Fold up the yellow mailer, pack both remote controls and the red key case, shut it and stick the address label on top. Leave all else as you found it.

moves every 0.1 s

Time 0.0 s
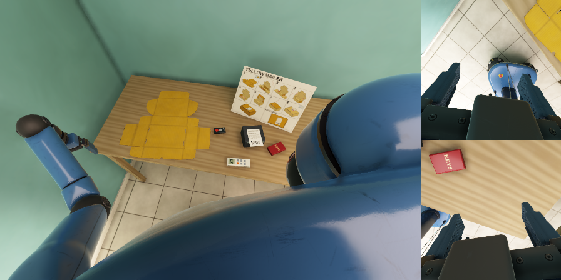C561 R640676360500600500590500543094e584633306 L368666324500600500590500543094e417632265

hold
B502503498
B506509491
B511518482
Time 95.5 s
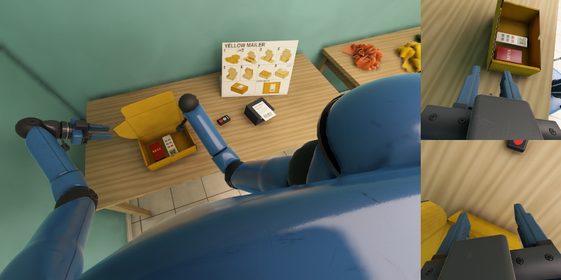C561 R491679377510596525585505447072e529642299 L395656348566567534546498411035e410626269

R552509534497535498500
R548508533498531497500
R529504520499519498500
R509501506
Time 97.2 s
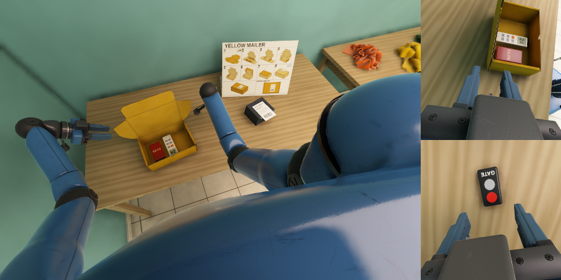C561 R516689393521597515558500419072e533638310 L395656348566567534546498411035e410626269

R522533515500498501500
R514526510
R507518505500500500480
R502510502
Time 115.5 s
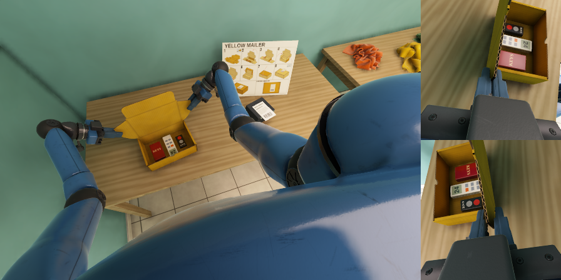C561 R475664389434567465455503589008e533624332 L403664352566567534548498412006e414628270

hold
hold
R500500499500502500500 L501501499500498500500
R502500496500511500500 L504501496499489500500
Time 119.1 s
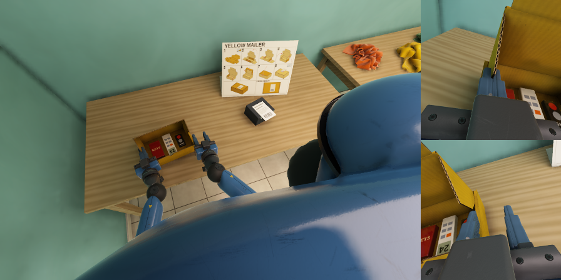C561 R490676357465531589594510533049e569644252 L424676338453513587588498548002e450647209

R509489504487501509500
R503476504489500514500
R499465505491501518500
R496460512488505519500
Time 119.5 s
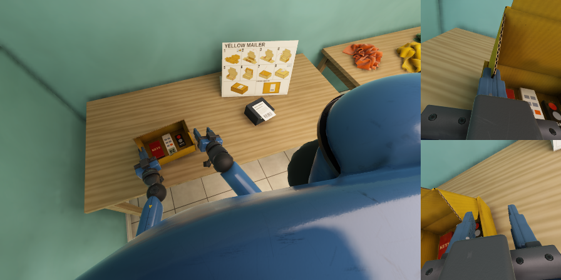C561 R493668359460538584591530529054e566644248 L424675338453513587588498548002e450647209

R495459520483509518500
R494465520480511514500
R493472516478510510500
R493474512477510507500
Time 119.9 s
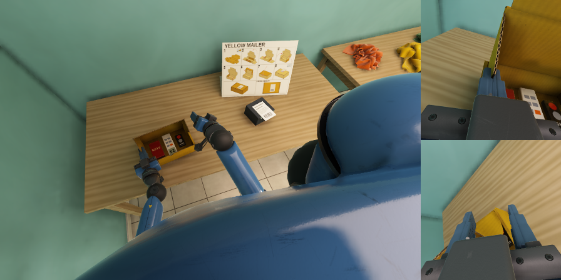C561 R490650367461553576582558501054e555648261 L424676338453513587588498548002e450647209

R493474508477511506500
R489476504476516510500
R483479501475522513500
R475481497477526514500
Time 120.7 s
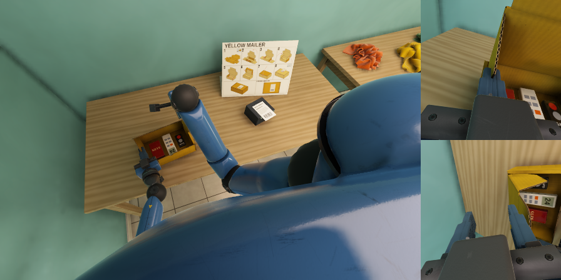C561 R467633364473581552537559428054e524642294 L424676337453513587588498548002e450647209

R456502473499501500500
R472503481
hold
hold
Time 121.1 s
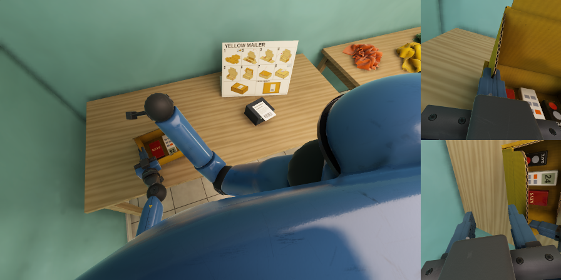C561 R455634356474581552537558428054e518641293 L424676338453513587588498548002e450647209

R502500501
R501500500500499500500
hold
R502503496500500500497
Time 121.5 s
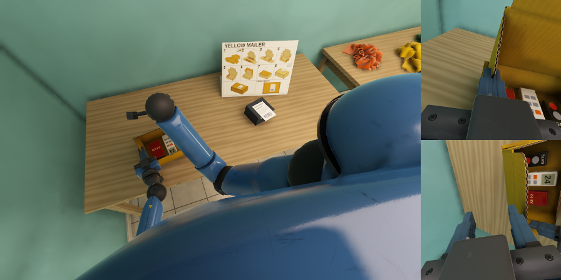C561 R455634356473581552537558428054e518641292 L424675338453513587588498548002e450647209

R505510488500499500500
R508515483498499499500
R508517484494500497500
R507521487492500496500
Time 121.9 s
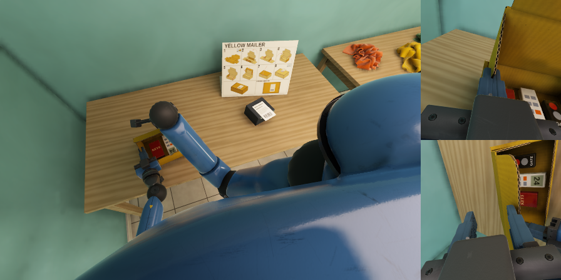C561 R457638352474583550538556427050e522643289 L424675338453512587588498548002e450647209

R505525490491500495500 L499500501
R503528494491500495500
R501528498491500495500
R499528503492500496500
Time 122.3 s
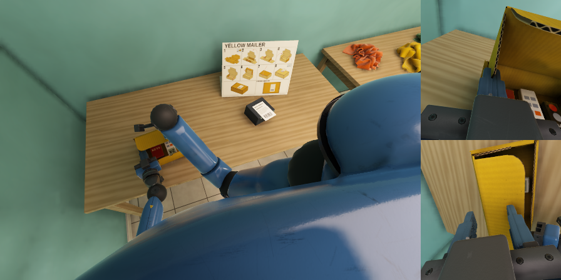C561 R459650348480590538542543420050e523643288 L424675338453511588588498547002e450647209

R497525507494500497500
R496522510496500498493
R495519512499500499500
R494515513503500501477
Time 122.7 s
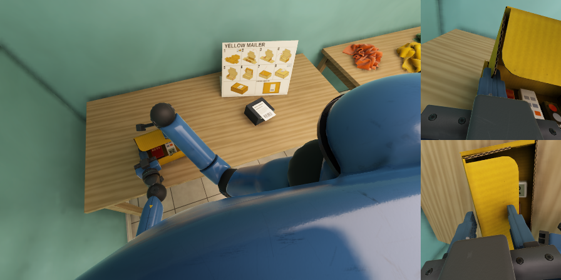C561 R457659352483593533543537417049e522643291 L424675338453512587588498548002e450647209

R493510513507500504500
R495510512509499504490
R496507511511499505490
R497504509509500504483
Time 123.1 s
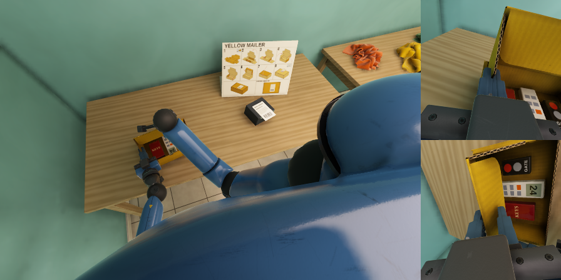C561 R454661357476586545540551424021e526644288 L424676338452513587588498548002e450647210

R498504505504500501500
hold
R500505500
R500505500500500500494
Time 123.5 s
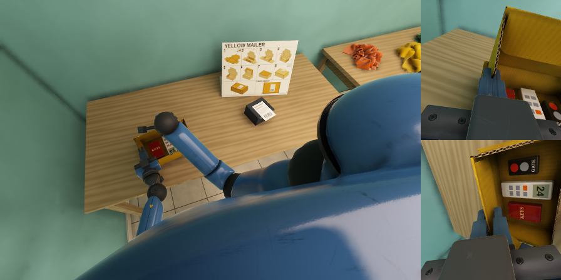C561 R453660358475584549539555426012e527645287 L424676338452512587588498548002e450647210

hold
R501505500
R501505500500499499500
R501506499499499498516
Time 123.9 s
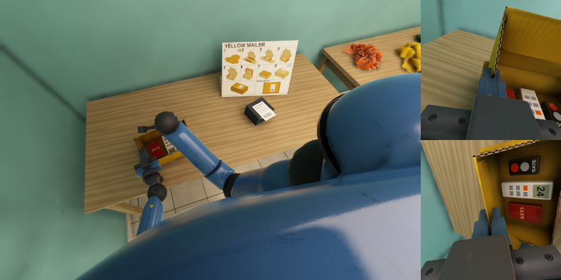C561 R453660358474584548538555426008e527645287 L424676338452512587588499548002e450647210

R502506497496500497500
R503507495492500495529
R505506492490499494500
R505501491491499495524
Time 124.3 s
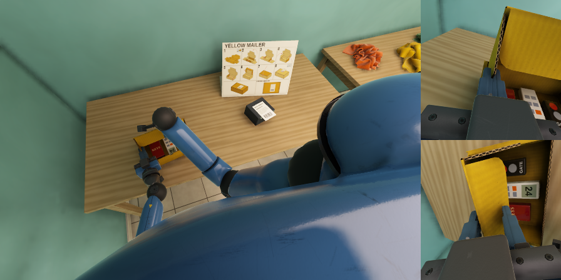C561 R455662356480590538542543420043e524644289 L424676338452513587588498548002e450647209

R506497490492500496500
R505496491495500497500
R503498494497500498497
hold
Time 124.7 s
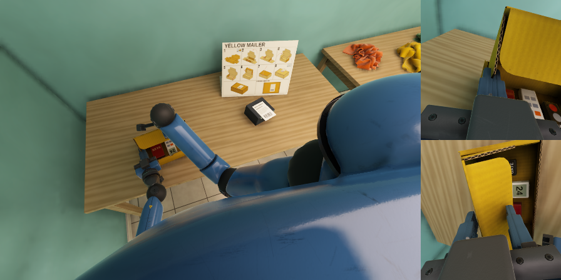C561 R456661353483593532543536417047e522643291 L424675338454512588588497547002e450647209

R501500498500499500508
hold
R501500499500500500510
hold
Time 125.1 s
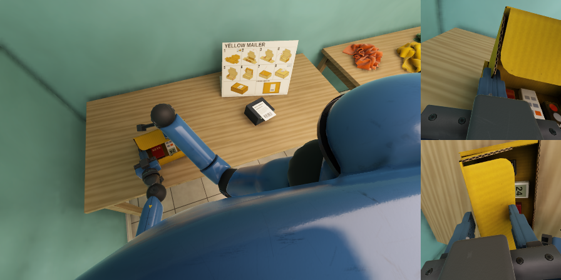C561 R457660353483593533543537417056e523643290 L424676338453513587588498547002e450647209

R500500500500500500490
hold
R499500500
hold
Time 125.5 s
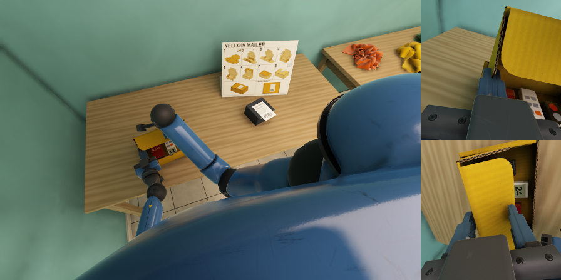C561 R456660353483593533543537418048e523643290 L424676338453513587588497548002e450647209

hold
hold
L500499500500499501514
hold
hold
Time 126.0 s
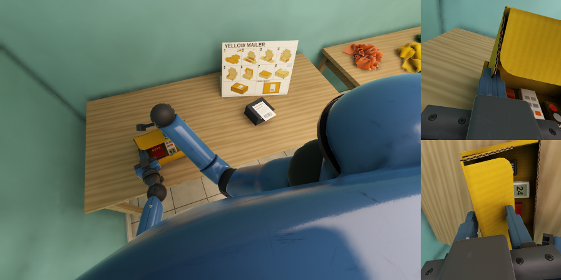C561 R456660353483593533543537418047e523643291 L424676337453513587588498548002e450647209

hold
hold
hold
L503499495
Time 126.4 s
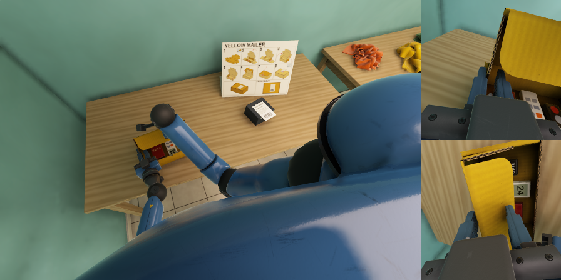C561 R456660353483593533543537417046e523643290 L424675337452512587587498548016e450647209

L507497486
L511497479
L514497475
R501501499500499500497 L507496471500500500519
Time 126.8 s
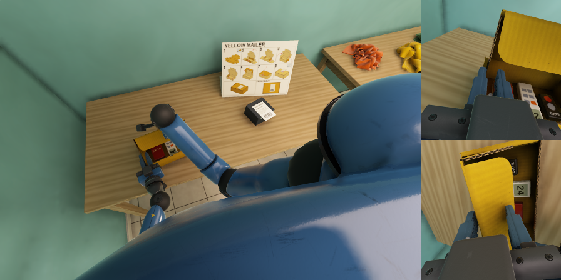C561 R456661353483593533543537418046e523643290 L429674328452512587588498548016e448646202

R501503498500500500496 L493494465
R502508496500500500510 L480492465
R504514493501500500500 L470490469
R504518492502500501506 L474492478
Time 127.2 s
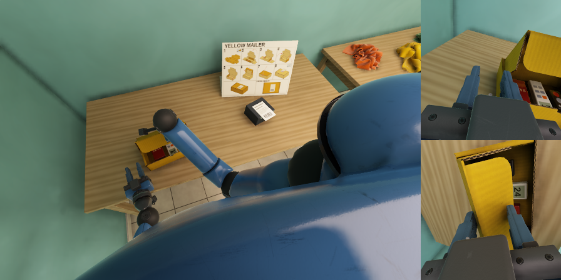C561 R458665351482592534543538418056e525644289 L420670314452513587587498548035e452640187

R504520494503500501500 L489496491
R504520495503500501494 L498499499
R502519496503500502500
R501517498504500502500
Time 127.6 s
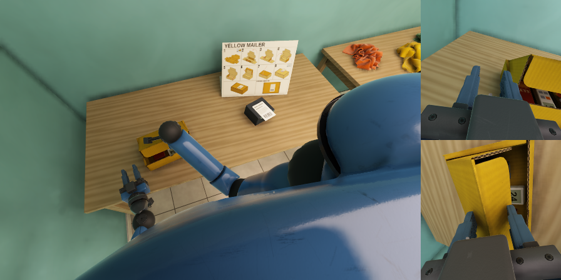C561 R459672348479590539541544420050e531646283 L418670312452512587588498548035e455639185

R501515498504500501500
R501513498502500500503
R502511498499500499500 L500500501
R502509498495500498500
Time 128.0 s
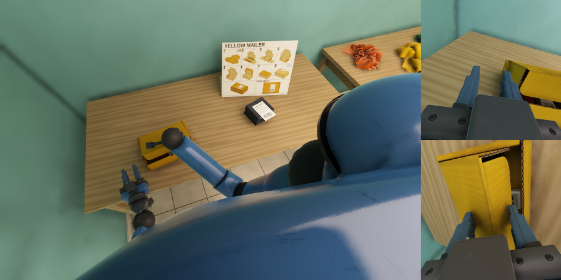C561 R459677347479589540541545421055e535647280 L418670312452512587587498548035e455639185

R502508498493500496500
R500509495490500494515
R498512488485500492500
R499513486484500491500
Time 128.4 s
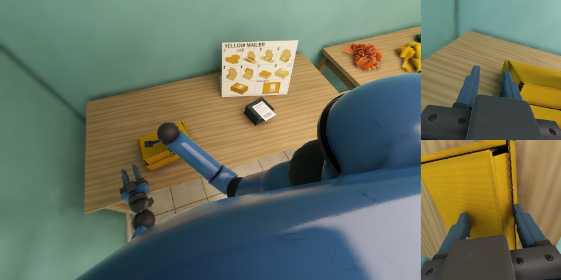C561 R459681343488596524545527415070e530646284 L418670312452512587587498548035e455639185

R500515491486500493500
R501514496490500495500
R501512498493499497500
R500508499496499498500
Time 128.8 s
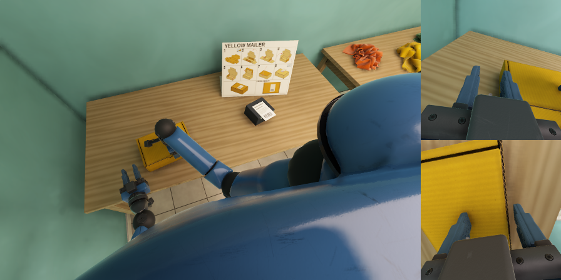C561 R460686341494599510546512412070e526644288 L418670312452512587587498548035e455639185

R500504499498500499500
R500497499
R500489499501500500500
R499479501503500502465
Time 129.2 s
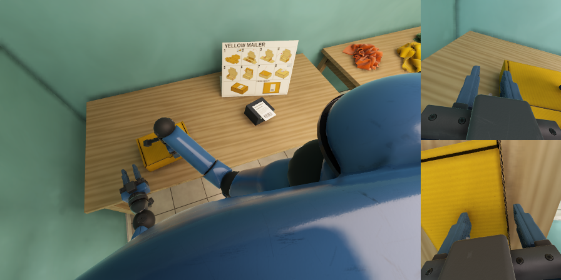C561 R460683341494599511546512412070e525644288 L418670312452512587587498548035e455639185

R500470500505500503500
R512472505503499504500
R532484515498496507500
R547495521496494510500
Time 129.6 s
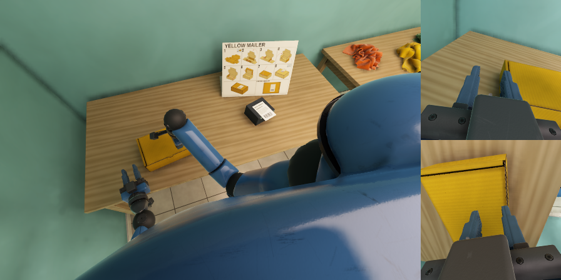C561 R469674346485598512548518414035e530645288 L418670312452512587587498548035e455639185

R552498521497494511500
R552498519500495511500
R552500518502496511500
R552502516504498510500
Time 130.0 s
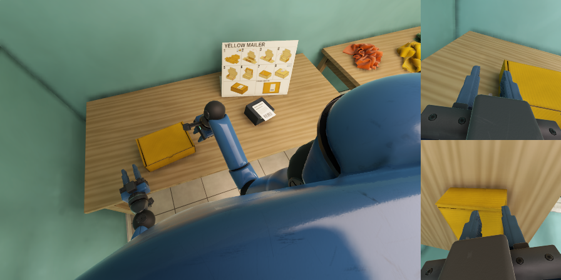C561 R492674354467594510550527418035e542648282 L418670312452512587588498548035e455639185

R552503516506499510500
R552503516507500510500
R553504517508502509500
R554503517510502507500
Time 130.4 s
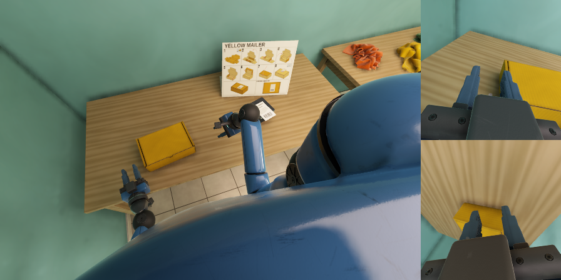C561 R516675361453586521544543421035e547648274 L418670312452512587588498548035e455639185

R554503516510502507500
R554502516511503507500
R555501515512503506500
R556500514513503506500
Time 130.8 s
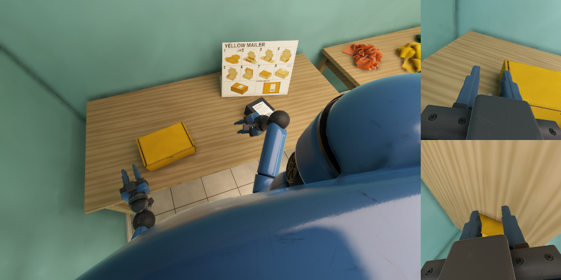C561 R540675368445575537536561429035e548649272 L418670312452512587588498548035e455639185

R556500514514504506500
R556500514515504505500
R556500514516504504500
R557500514517505503500
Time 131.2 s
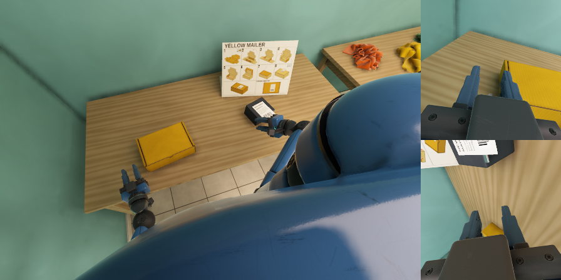C561 R562675374442561554527577442035e551648276 L418670312452512587588498548035e455639185

R557500513518505502500
R557499512519505501500
R558498511519505500500
R545497507514505499500
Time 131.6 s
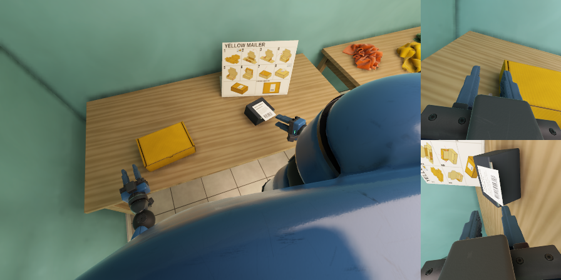C561 R590674379446539575521592468035e561647283 L418670312452512587588498548035e455639185

R521498503
hold
hold
hold
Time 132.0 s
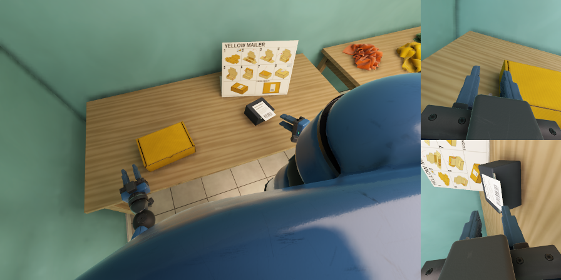C561 R593674380447537576521593469035e563646284 L418670312452512587587498548035e455639185

R499500500500500500500
R498503502
R491513511500502500500
R483522520500503500500
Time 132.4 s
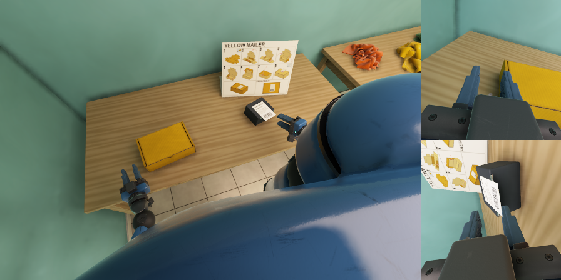C561 R590678383448537577520593469035e562646284 L418670312452512587587498548035e455639185

R481520524500502500500
R483513523
R488507518
R493503511500501500491
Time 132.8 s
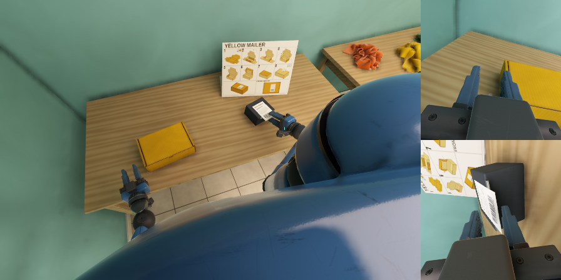C561 R584684392449537578520593469035e562646287 L418670312452513587587498548035e455639185

R497500506
hold
R500499501
R500500500500500500474
